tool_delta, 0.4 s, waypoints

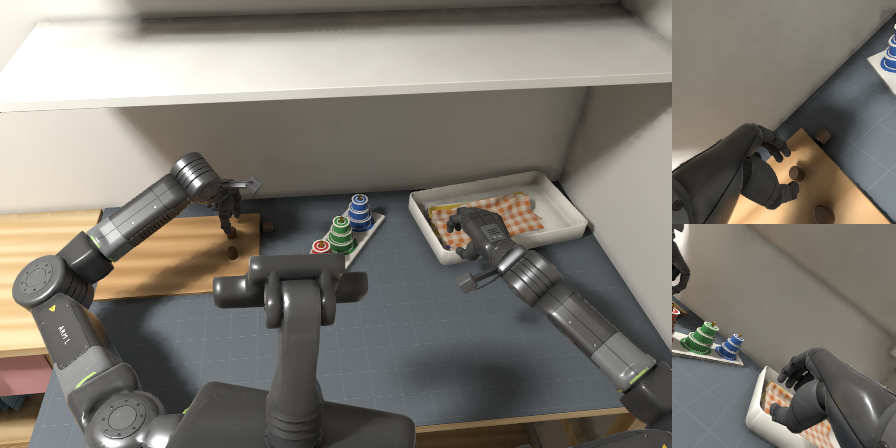R 245 748 792, -19 79 58, -24 -61 75, 30, tips 15 24 124, 21 69 125, 4 69 125, -13 70 122, -28 72 109. L -226 799 903, 1 100 0, -7 0 -100, 36, tips 15 -21 125, 23 -72 126, 6 -72 125, -10 -41 66, -21 -39 60. Base. Camera 855, 0 67 74, 100 -1 0

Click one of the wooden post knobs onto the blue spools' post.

R500500500500500500499t500500500i500501500m500500500r500500500l500500500 L500499530500499500500t500501500i500500500m500500500l500500500 B500500500
